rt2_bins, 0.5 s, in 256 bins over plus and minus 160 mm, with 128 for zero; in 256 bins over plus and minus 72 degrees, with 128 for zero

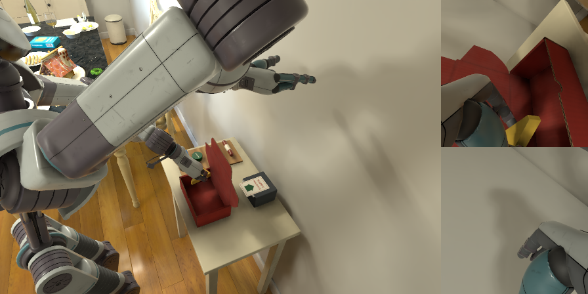R 660 -322 657, 98 -19 -3, -19 -98 0, 83, tips 21 -14 152, 22 125 154, 8 55 93. L 518 -77 108, 52 9 -85, -15 99 1, 17, tips 22 -32 153, 23 -83 155, 9 -55 79. Camera 33 -686 1015, 51 52 -69, 73 -68 3

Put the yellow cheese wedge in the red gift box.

0 128 128 128 128 128 128 77 128 128 128 128 128 128 128 128 128 127 123 127 128 128 128 250 128 133 130 127 124 129 128 128 128
